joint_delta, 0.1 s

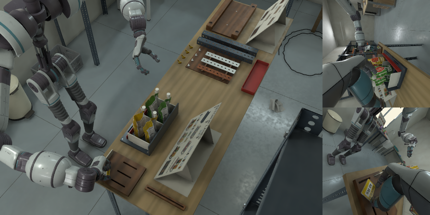R joints 47 53 -44 79 108 -82 -118, 632 -360 25, 26 23 -94, -52 85 7, 17, tips 21 33 153, 22 87 154, 9 55 82. L joints 9 70 -15 134 68 -32 -70, 535 233 204, 82 -6 -58, 8 100 0, 89, tips 21 -3 153, 30 -113 154, 6 -113 154. Torso joints 562. Base. Camera 1216 -812 1499, -30 51 -81, 87 50 -1

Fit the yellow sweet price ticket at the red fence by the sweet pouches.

R505490502491493512518499t500501500i500500500m500500502 L500500500500500500500499t500500500i500500500m500500500 B500500500
